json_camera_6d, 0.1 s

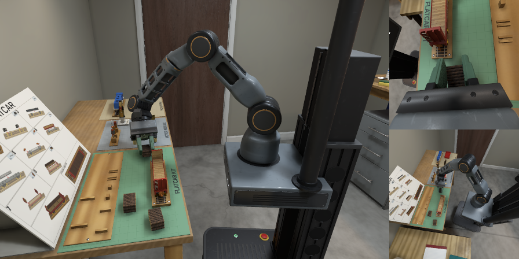R -173 70 882, 22 88 -43, -96 11 -27, 31. Base. Camera 477, 1 -91 -42
{"arm": {"position": [-0.173, 0.070, 0.882], "rotation": [0.190, -0.468, -0.863, -0.956, 0.112, -0.271], "gripper": 0.031}, "base": [0.000, 0.000, 0.000]}

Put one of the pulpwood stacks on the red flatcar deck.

{"arm": {"position": [-0.171, 0.032, 0.863], "rotation": [0.190, -0.467, -0.864, -0.956, 0.113, -0.271], "gripper": 0.021}, "base": [0.000, 0.000, 0.000]}
